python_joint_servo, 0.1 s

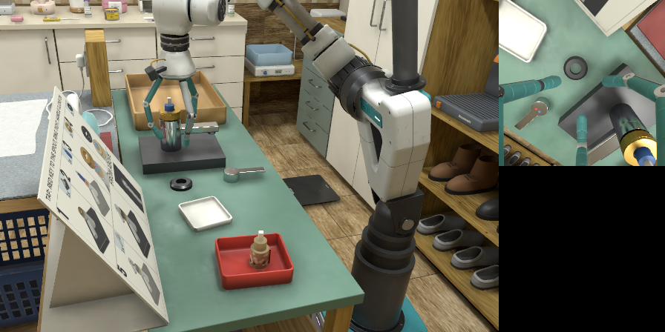R joints 150 28 -113 108 129 -81 137, 561 -65 125, 0 -1 -100, 36 -93 1, 64, tips 0 -39 199, 33 19 199, -33 19 199. Torso joints 181. Base. Camera 597 908 585, -18 -86 -48, -98 18 5
arm.servo_j([2.611, 0.485, -1.975, 1.881, 2.249, -1.421, 2.396])
arm.gripper.move(0.064)
arm.move_thumb(0.000, -0.039, 0.199)
arm.move_index(0.033, 0.019, 0.199)
arm.move_middle(-0.033, 0.019, 0.199)
torso.move(0.181)
base.move(0.000, 0.000, 0.000)

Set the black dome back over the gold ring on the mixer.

arm.servo_j([2.548, 0.461, -2.027, 1.960, 2.172, -1.291, 2.483])
arm.move_middle(-0.034, 0.019, 0.199)
